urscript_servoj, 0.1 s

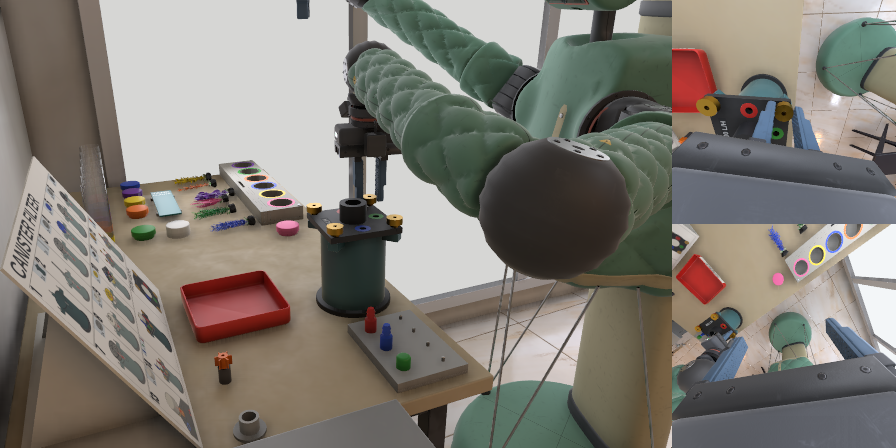R joints 127 41 -88 107 -55 105 -104, 609 -123 458, 0 0 -100, -9 -100 0, 110. L joints 99 50 -83 135 104 -96 1, 519 141 168, 0 0 -100, -100 -9 0, 25. Torso joints 465. Base. Camera 674 1056 481, -10 -92 -37, -99 11 -1
servoj([2.2192, 0.7074, -1.5443, 1.8615, -0.9621, 1.8311, -1.8114]) # right
rq_move(0) # right
servoj([1.7325, 0.8738, -1.4436, 2.3546, 1.8165, -1.6713, 0.0172]) # left
rq_move(198) # left
set_torso([0.465])
set_base([0.000, 0.000, 0.0000])

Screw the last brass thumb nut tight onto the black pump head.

servoj([1.6964, 0.8709, -1.4057, 2.3517, 1.8098, -1.6961, -0.4713]) # left
rq_move(207) # left
set_base([0.000, 0.000, 0.0003])
